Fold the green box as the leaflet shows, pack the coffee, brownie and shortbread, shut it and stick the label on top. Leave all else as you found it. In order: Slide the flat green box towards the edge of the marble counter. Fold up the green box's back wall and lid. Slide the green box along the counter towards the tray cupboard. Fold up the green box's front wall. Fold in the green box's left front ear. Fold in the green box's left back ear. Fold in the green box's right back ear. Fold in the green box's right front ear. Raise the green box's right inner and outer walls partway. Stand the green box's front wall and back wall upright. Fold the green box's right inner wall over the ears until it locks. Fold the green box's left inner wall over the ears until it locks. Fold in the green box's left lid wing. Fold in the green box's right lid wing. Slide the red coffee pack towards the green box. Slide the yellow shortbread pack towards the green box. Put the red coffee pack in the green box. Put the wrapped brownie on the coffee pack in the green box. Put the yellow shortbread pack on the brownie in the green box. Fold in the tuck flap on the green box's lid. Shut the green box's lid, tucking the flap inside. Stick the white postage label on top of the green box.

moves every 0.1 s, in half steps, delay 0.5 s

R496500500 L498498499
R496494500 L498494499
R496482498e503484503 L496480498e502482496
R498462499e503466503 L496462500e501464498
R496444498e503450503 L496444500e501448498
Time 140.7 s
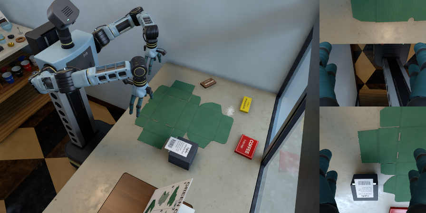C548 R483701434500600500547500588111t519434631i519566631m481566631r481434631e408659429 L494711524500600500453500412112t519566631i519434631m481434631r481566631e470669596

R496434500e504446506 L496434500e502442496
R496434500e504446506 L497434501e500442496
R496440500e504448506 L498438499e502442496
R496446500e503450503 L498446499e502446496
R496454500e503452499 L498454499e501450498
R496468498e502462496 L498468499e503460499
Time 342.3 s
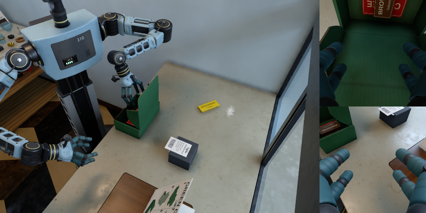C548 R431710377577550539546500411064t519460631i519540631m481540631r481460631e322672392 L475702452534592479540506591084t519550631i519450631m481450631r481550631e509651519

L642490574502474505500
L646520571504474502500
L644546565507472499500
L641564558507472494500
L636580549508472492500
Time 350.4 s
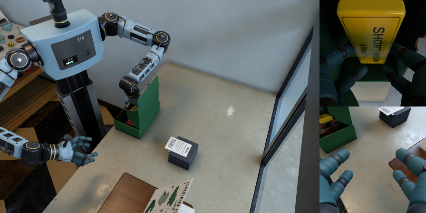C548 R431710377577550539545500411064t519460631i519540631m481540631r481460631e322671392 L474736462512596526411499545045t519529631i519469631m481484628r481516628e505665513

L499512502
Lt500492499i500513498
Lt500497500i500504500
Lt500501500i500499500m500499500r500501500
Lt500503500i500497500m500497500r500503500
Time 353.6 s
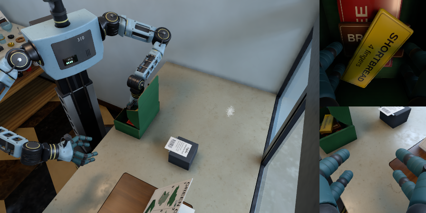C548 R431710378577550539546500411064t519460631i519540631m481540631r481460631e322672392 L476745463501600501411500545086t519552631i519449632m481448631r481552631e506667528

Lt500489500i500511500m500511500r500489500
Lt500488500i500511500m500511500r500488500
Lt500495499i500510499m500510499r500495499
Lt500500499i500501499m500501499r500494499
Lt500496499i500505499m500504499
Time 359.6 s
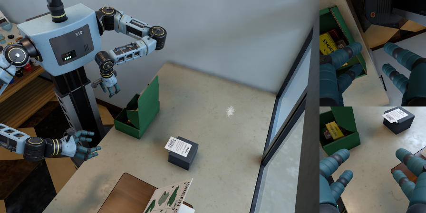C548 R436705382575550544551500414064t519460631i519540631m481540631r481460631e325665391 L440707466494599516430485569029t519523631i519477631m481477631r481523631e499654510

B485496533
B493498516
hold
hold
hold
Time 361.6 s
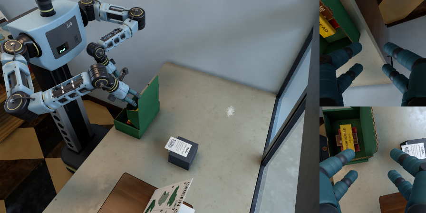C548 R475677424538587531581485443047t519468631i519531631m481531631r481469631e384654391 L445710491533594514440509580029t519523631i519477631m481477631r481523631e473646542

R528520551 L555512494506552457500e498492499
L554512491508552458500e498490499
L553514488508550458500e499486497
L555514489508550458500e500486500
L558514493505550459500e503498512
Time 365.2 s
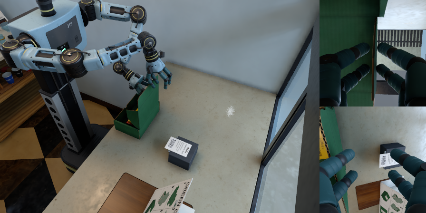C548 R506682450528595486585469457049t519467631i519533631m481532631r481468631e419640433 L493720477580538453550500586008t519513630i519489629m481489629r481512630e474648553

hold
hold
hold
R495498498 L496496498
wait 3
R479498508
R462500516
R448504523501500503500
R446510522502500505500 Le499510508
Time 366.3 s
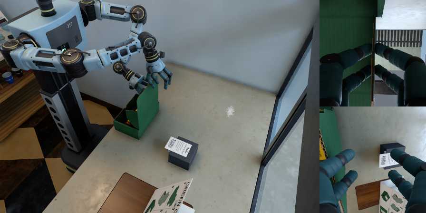C548 R506682450528595486585469457049t519467631i519533631m481532631r481468631e419640433 L493720477580538453550500586000t519508628i519494627m481495627r481508628e474648553

R452520520503500508500r500499500 L499496497501500503500e498514514
R459530519505500509500 L501494498503500503500e499510522
R469540517505500509500t500497500 L503492497504500506500e500504520
R477548512505500509500 L503492497506500507500e500502520
R490552502503500508500t499497501r500498501 L504492495507500510500e501496518
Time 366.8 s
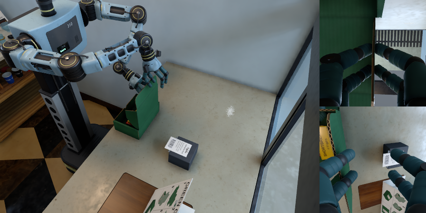C548 R501683452527595486585469457048t519468631i519533631m481532631r481468631e417641429 L493720477580538453550500586000t519508628i519494627m481495627r481508628e474648553

R499550497505500509500t500499501i500499500m500499500r500500501 L506492496506500511500e500496515
R505548493505500509500t500503500i500494499m500494499r500506499 L506492496505500513500e501490513
R508546492504500511500t500507499i500488498m500488498r500511498 L504492495506500511500e501488507
R508540492504500511500t500510498i500483496m500483496r500516496 L502492496505500509500e501490507
R506534492503500508500t500506499i500489498m500489498r500510498 L500494496504500506500t500491496i500513493m500513493r500485492e501492503
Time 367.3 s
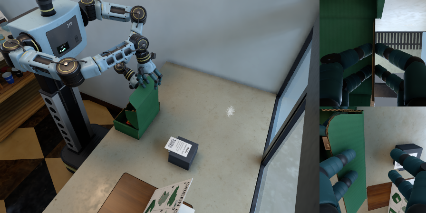C548 R494689456521597489587476456047t519469630i519533631m481532631r481468631e416645425 L493720477579541454550500586000t519508628i519494627m481495627r481508628e474650557

R502522495t500493502i500507502m500508502r500492502 Lt500497499i500504498m500505498r500495498
Rt500490503 L496496500t500501500i500499500m500499500r500501500
Rt500489503i500510502m500510502r500489502 Lt500503500i500497500m500497500r500503500
Rt500492502r500492502 Lt500505500i500495500m500495500r500504500
Rt500495501r500494501 Lt500511501i500487502m500487502r500511501
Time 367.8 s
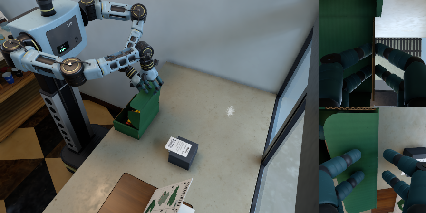C548 R496698455513599493588485455025t519478629i519520628m481519628r481481629e417648429 L495719476575549456550500587000t519508628i519494627m481495627r481508628e474649559

Lt500510502m500487503r500510502
R498500499500500500500t500499500r500497500 Lt500507502i500490503m500488503r500508502
Rt500501499 Lt500504501m500491502
Li500497501m500493501
Rt500503499r500499500 Li500498500m500498500r500502500
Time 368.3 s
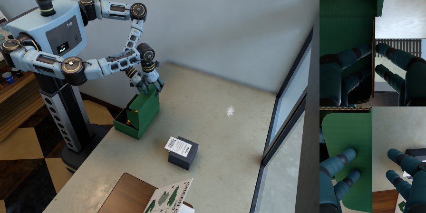C548 R496699455512599494588486455045t519467632i519529631m481529631r481470631e417649431 L495719476575550456550501586007t519513629i519490628m481490628r481512629e474648559

Rt500503500r500500501 Lm500501500
Rt500503500 L498498499i500499500r500501500
R499502497t500503500 Lt500498500i500502500m500502500r500498500
R502506495t500503500r500500501 L501500498t500496500i500504500m500505500r500496500
R506512492499500497500 L502502496t500501500i500499500m500501500r500501500
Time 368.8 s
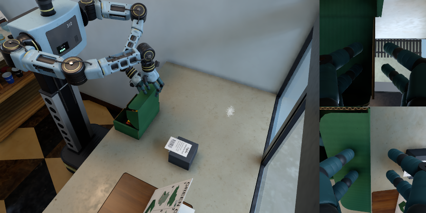C548 R496699455512599494588487455046t519467631i519529631m481529631r481468631e418648431 L495719476575550456550500586028t519523631i519478631m481475631r481522631e474648559

R507514490r500501500 L502504496m500499500r500502500
hold
hold
Rt499501500 L498498499m500499500
L483492508
Rt499500500 L463484521
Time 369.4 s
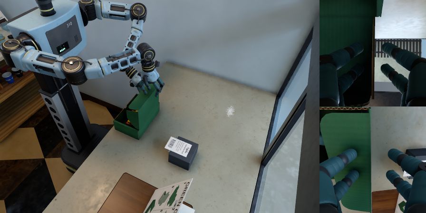C548 R496699455512599494588487455042t519470631i519529631m481529631r481469631e418648432 L495719476575550456550500587025t519521631i519479631m481479631r481521631e474648559

Rr500499501 L457484523
Rt500499501 L469488515
hold
hold
R498504495t501499500
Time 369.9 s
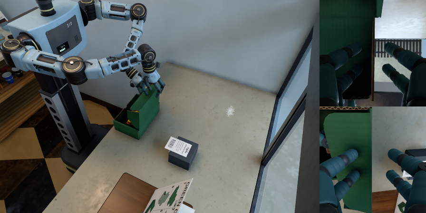C548 R497700454512599494588486455041t518472631i519529631m481529631r481471631e418649432 L495719476575550456550500586031t519523631i519477631m481477631r481523631e474648559

hold
hold
hold
L461496514497502492500e495526511
R495504498500500500500t500501500i500499500m500499500r500502500 L434494532493502486500e492540523
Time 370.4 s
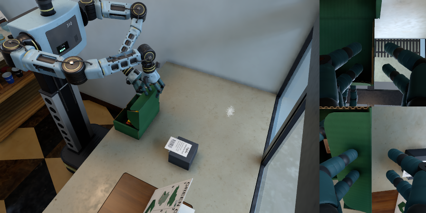C548 R497700454512599494588486455042t518471631i519529631m481529631r481470632e418649432 L490717479575550456550500586031t519523631i519477631m481477631r481523631e474648562

R479508508506502507500t500505499i500494499m500494499r500507498 L444494558493502486500e486542562
R459512519510504517500t500508498i500489498m500489498r500512497 L485494579e475528601
R442520527513502525500t500508498i500488497m500488497r500512497 L537496589e464508631
R435530533516502529500i500492499m500492499r500508499 L569496587t500496500i500505500m500505500r500495500e455496633
R433540534514500524500t500501500i500498500m500498500r500501501 L560498562e463494595
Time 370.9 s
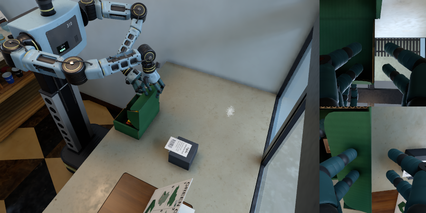C548 R497700454512599494588486455042t519470631i519529631m481529631r481470632e418649432 L487717480575548456551500586031t519523631i519477631m481477631r481523631e474649562

R433548534511500516500t500495502i500508503m500508503r500491504 L534498532t500496500m500505500
R436554531i500510503m500510503r500490504 Lt500496500i500504500m500505500r500495500
R443556525501500503500t500494502i500512502m500512502r500488503 Lt500496500i500504500m500505500
R451556522496500494500t500495501i500509501m500509501r500491501 Lt500496500i500504500m500505500r500495500
R455556522492500483500t499496500i500506500m500506500r500494500 Lt500496500i500504500m500505500r500495500
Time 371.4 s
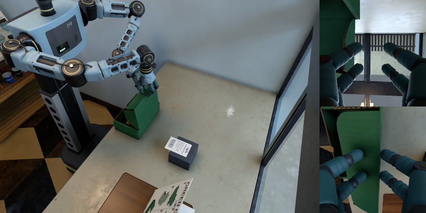C548 R487703459498600501588502453022t519479629i519518629m481518629r481482628e417651431 L489716496577543454551500586027t519521631i519479631m481479631r481521631e468654582

R458554521486500472500r500498500 Lt500496500i500504500m500505500r500495500
R459550519484500467500t500493499i500508499m500508499r500496499 Lt500496500i500504500m500505500r500495500
R462536516490500478500t500480499i500521498m500521498r500485499 Lt500496500i500504500m500505500r500495500
R470522513498500495500t500473498i500527497m500527497r500478498 Lt500496500i500504500m500505500r500495500
R481508509506500511500t500482499i500524497m500524497r500479498 Lt500496500i500504500m500505500r500495500
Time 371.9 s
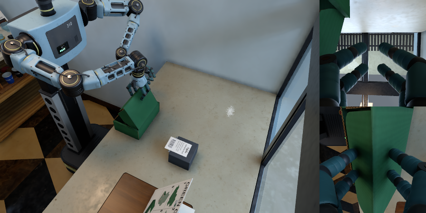C548 R476714465495600502588505453044t519471632i519531632m481531632r481469632e413659425 L492716499577543454551500586015t519515631i519485631m481486631r481514631e465654588

R489500506510500517500t500497500i500506500m500515497r500485498 Lt500496500i500504500r500496500
R492498503510500517500t500504501i500496501m500506498r500496499e509494510 Lt500496500i500504500
R496500500507500514500t500505501i500490502m500499500r500504501 Lt500498499i500503499m500506498r500495498
Rt500508501i500484504m500485504r500513502 Lt500492496i500512494m500515493r500486493
R499506497504500506500i500482504m500483504r500512502 Lt500497499i500506498m500508497r500493497
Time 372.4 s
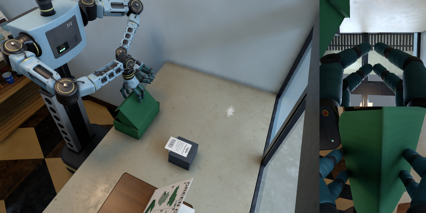C548 R469722469510599495588489454091t518446630i519554630m481554630r481451631e408666419 L492716499578543454551500586003t519509631i519490631m481493631r481508631e465654588

R499510497502500505500i500481504m500483504 Li500505498
R499512497m500483504 Lt500498499i500504498m500506497
R498514499i500483504r500507501
R498516499 Li500504498m500506497r500494497
R499516497505500509500 L501500498t500498499
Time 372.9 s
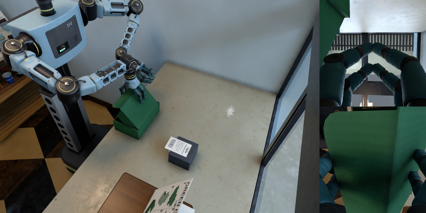C548 R468721469501600500588499453099t518447631i519563629m481563628r481447631e409665420 L492716499578543454551500586000t519505630i519494631m481495632r481506631e465654588

R499518497 Lm500506497
R499518497m500484504 Lm500505497
R501520498i500484504r500508501
R502522496 Lr500495497
hold
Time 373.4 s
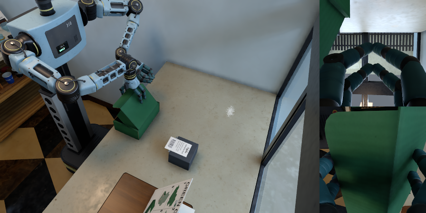C548 R468721469502600499588497453097t518448631i519562629m481562629r481448631e409665420 L492716499578543454551500586000t519506630i519493631m481494632r481506631e465654588

Lr500495498
R499520497 Lr500495498
Lm500505498
Lr500495498
hold
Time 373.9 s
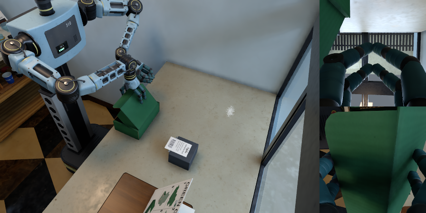C548 R469722469503600499588497453097t518448631i519562629m481562629r481448631e409665420 L492716499578543454551500586000t519506630i519493631m481494631r481506631e465654588

Lm500504498
Lr500496498
Lt500499499i500503498
L504502500
L505502498
L505502498
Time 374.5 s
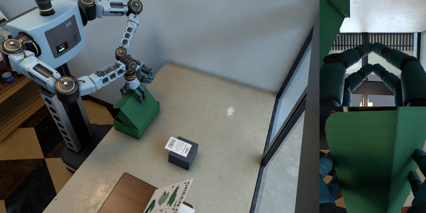C548 R469722469504600499588496453098t518448631i519562629m481562629r481448631e409665420 L492716499578543454551500586000t519506630i519493631m481494631r481507631e465654588

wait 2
R499516497
R502516495499500502500
R508514492491500490500 Lt500498500
R510512491487502479500 Li500504499
R510508491485502474500t500506501i500485503m500485503r500509501
R506508492487500475500t500506501i500487502r500510501 Lt500498499m500503498
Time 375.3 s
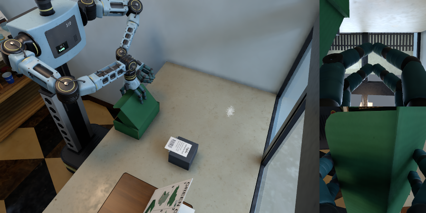C548 R469722469504600499588496453098t518448631i519562629m481562629r481448631e409665420 L493716499578543454551500586000t519507630i519493630m481494631r481507631e465654588

R504508495490500478500t500506501i500488502m500488502r500510501 Lr500497498
R502508496491500481500t500505501i500489502m500489502r500509501
R502508496490500483500t500505500i500489501m500489501r500509500
R502508496490500483500t500505500i500489501m500489501r500509500
R502508496491500485500t500505500i500488501m500488501r500509500
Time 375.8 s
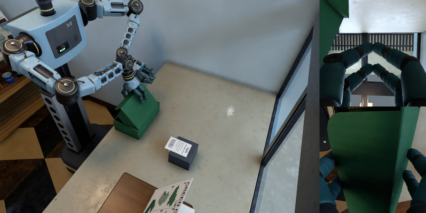C548 R472723468519598490586479454085t518452631i519554631m481554631r481452632e408665419 L493716499577543454551500586000t519506631i519493630m481494631r481507631e465654588

R500506496496500489500t500504500i500488500m500488500r500509500
R499504497t500504500i500487500m500488500r500510500
Rt500504500i500487500m500487500r500510500e503494499
Rt500503500i500489500m500489500r500508500
Rt500497500i500495500m500495500r500501500
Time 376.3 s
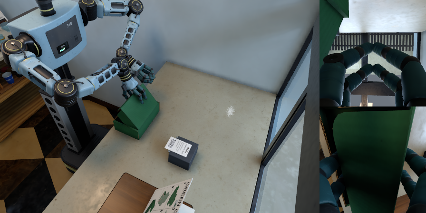C548 R473724467533593482582462457071t518459632i519547632m481547632r481460632e407666417 L493716499578543454551500586000t519506630i519493631m481494630r481507630e465654588

Rt500493500i500499500m500499500r500495500
R493502501t500497500i500499500m500499500r500498500
R493502501t500503500i500499500m500499500r500503500
R490502502501500503500t500503500i500501500m500501500r500502500
R488504503504500506500t500499500i500503501m500502501r500499500
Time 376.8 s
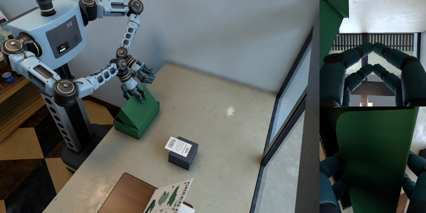C548 R474725466537591481580458457065t518462632i519544632m481544632r481464633e406666417 L493716499577543454551500586000t519506630i519493631m481494630r481507630e465654588

R487502505506500511500t500487499i500509500m500509500r500486499
R487502505507500514500t500472498i500518499m500518499r500471497
R487502505507500514500t500478499i500519498m500518498r500469496
R487502505508500512500t500489499i500515497m500515497r500479496
R487502505508500512500t500498500i500509497m500509497r500496500
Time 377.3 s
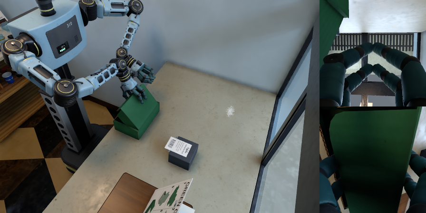C548 R473725467536591481581459457072t518460632i519549632m481549632r481461632e406666417 L493716499577543454551500586000t519506630i519493631m481494630r481507630e465654588

R488502503508500512500i500503498r500504501
R487500505507500514500i500499500m500501500r500506502 Li500503498
R488498503507500514500t501500500i500497500m500498500r500505501
R488498503509500515500i500496501m500496501
R488498503509500515500t501501499i500495501m500495501r500501500
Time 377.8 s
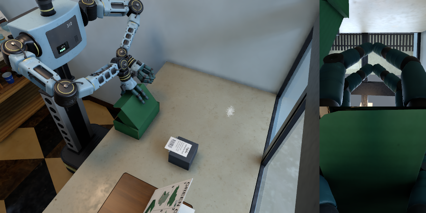C548 R470726468527595486584469455111t518434631i519572630m481571630r481429629e406666417 L493716499577543454551500586000t519506630i519493631m481494630r481507630e465654588

R487498505508500517500t500501500i500494502m500495501
R487498505510500517500i500493503m500493502
R489496504511500520500i500493503m500493502
R492492503514500524500i500493503m500493503
R493492501512500523500i500491503m500492503
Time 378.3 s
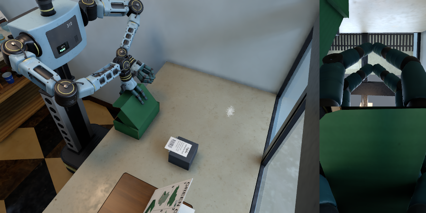C548 R468726469517598491587480454111t519434631i519572629m481572629r481435631e407667418 L493716499577543454551500586000t519506630i519493630m481494630r481507630e465654588

R493496501510500517500i500489504m500490504
Rt499502500i500487505m500487505
Rt499502501i500485506m500485506
Ri500483507m500484507r500501501
Rt500502501i500482507m500482507r500502501
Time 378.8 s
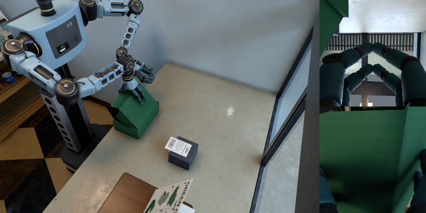C548 R466724470504600498588495453111t519434631i519572628m481572628r481435631e407667419 L493716499578543454551500586000t519506630i519493630m481494630r481507630e465654588

R496504500501500503500t500502501i500480507m500481507r500501501
R496508500499500497500i500479508m500479508 Li500504499
R496512500495500491500i500478507m500478508
R496516500493500486500i500478508m500478508r500503502
R496518498489500484500t501503502i500478507m500478507r500504502
R496522498486500476500i500478507m500478507
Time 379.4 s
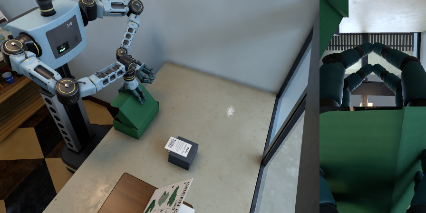C548 R466724470501600500588500453111t518433630i519573628m481573628r481433630e408666420 L493716498577543454551500586000t519506630i519493630m481494630r481507630e465654588

R496524498484500471500t501503502i500479506m500479506r500505502e494504493
R496526498481500468500e492504492
R496526498483500469500t500503501e495504496
R496518500490500478500i500485503e496506498
R496512500496500489500i500488503m500488503
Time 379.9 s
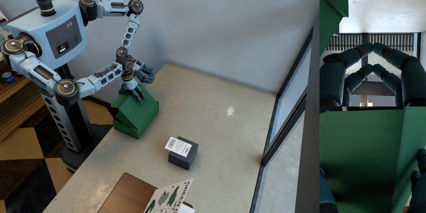C548 R467725470511599495588488453111t518433631i519568631m481568630r481432630e407667419 L493716499577543454551500586000t519506630i519493630m481494630r481507630e465654588

Rt499502500i500490502m500490502
Ri500492501m500492501
Ri500494501m500494501r500501500
Rt499500500i500496501m500495501
R498496499504500506500t500499500i500497501m500496501
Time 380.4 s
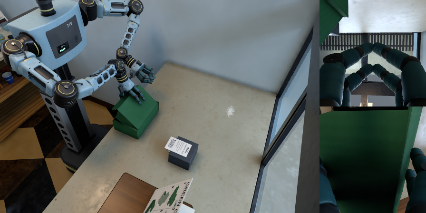C548 R468729469533593482582462456108t519435632i519559634m481560634r481435632e406668417 L493716499577543454551500586000t519506630i519493630m481494630r481507630e465654588

R502484495509500515500i500498501m500497501r500501500
R508472492514500524500t501499500i500499501m500498501r500499500
R514462489517500531500i500499500m500499501r500499500
R518456488518500534500i500501500m500500501
R519456487518500534500m500501500
R516456489517500531500i500502499m500502499
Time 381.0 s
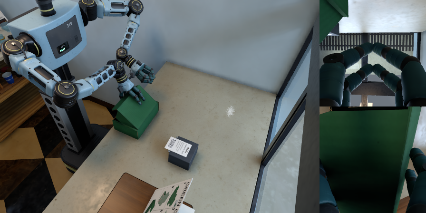C548 R468730470534592482581461457108t518435631i519560633m481560633r481435632e406668417 L493716499578543454551500586000t519506630i519493630m481494630r481507630e465654588

R512456492515500526500i500504499m500503499
R506456496513500521500i500504498m500504498
R498460499512500518500r500499500
R496468500507500514500
hold
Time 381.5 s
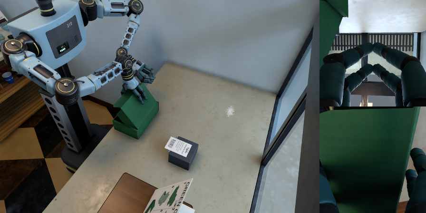C548 R471722468514599492587484454111t519434631i519562633m481562633r481434631e408664419 L493716499578543454551500586000t519506630i519493630m481494630r481507630e465654588

hold
R496498498
hold
Li500503499
R496500500502500501500
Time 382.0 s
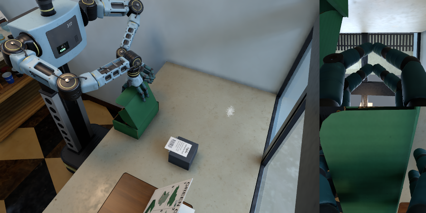C548 R472714467497600502588503453111t519434631i519566631m481566631r481434631e411661421 L493716499578543454551500586000t519506630i519493630m481494630r481507630e465654588

R488502503505498504500
R476504509505498509500
R470510513504498511500
R467518516505500509500
R467524516
R470528513t500506500i500499501r500507500
R475528511t500512500r500513500
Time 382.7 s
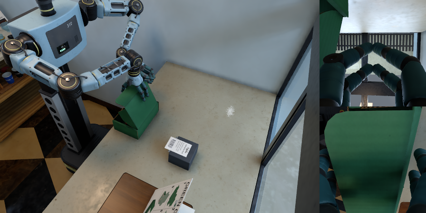C548 R471713468495600503588506454111t519434631i519566631m481566631r481433631e411661422 L493716499577543454551500586000t519506630i519493631m481494630r481507630e465654588

R482526507
R488522503t500509499r500510499
R491518500t500499500i500493502m500493502r500500501
R496512498t500500501i500489503m500489503r500503502
R499508497t500501501i500488503m500488503r500504502 Li500504498
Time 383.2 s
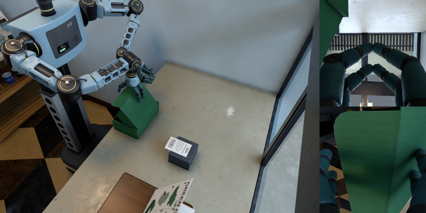C548 R465717471490599505588511454111t519436632i519567631m481567631r481435632e410664421 L493716499577543454551500586000t519506630i519493631m481494630r481507630e465654588

R502504496t500506500i500487502m500487502r500508500
R502502496t500506500i500488501m500488501r500508500
R502502496498500499500t500505500i500489501m500489501r500507500e504492502
R503502497497500497500t500507500i500488500m500488500r500509499
R503504497497500492500t500504500i500494500m500493500r500505500
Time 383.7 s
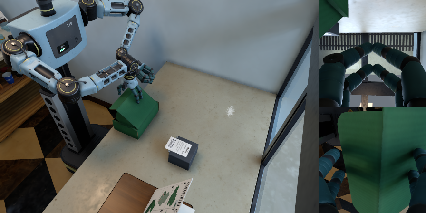C548 R463721472490599505588511454101t519446632i519563632m481563632r481446632e409666421 L493716499577543454551500586000t519506630i519493631m481494630r481507630e465654588

R502506496496500489500i500496499r500503499
R499504497496500489500t500503499i500496499m500496499r500504499 Li500503499
R499502497
Ri500498499m500498499r500503499
Ri500500499m500499499r500501500
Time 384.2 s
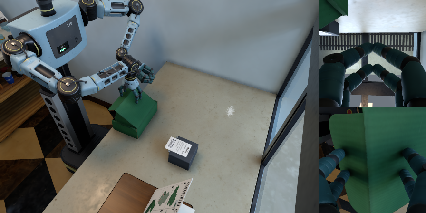C548 R465722471491599505588510454079t519454632i519549634m481550633r481456633e409666421 L493716499577543454551500586000t519506630i519493630m481494630r481507630e465654588

Ri500501499m500500499r500500499
Rt500499500i500502500m500501500r500499500
R499502497499498497500t500504500i500495500m500494500r500506500
R502504496497498492500
R504506495493498486500t500507500i500492500m500492500r500509500
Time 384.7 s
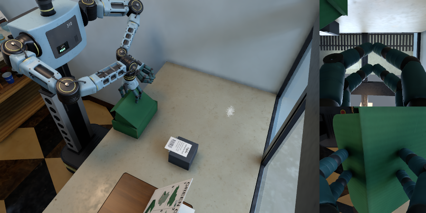C548 R465723471496600502589504454070t519458631i519545632m481545632r481459632e408666420 L493716499578543454551500586000t519506630i519493631m481494630r481507630e465654588

R504508495490498483500t500507500i500492500m500492500r500509500
R504508495491500481500i500494500m500494500
R502506495491500481500
R502506496492500483500 L498500499
R504504495491500485500t500508499i500493499m500493499r500510498
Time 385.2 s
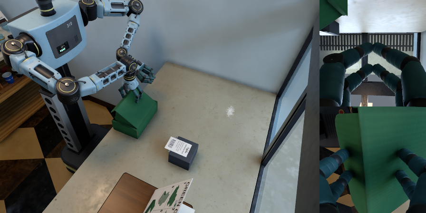C548 R466723470499600501589502455067t519460631i519543632m481543631r481460631e408666420 L493716499577543454551500586000t519506630i519493631m481494630r481507630e465654588

R504504495493500486500i500493499m500493499
R504502495494500489500t500507499i500492499m500493499r500509499
R502502496497500492500m500494499
Rt500503500
R499502497499500497500
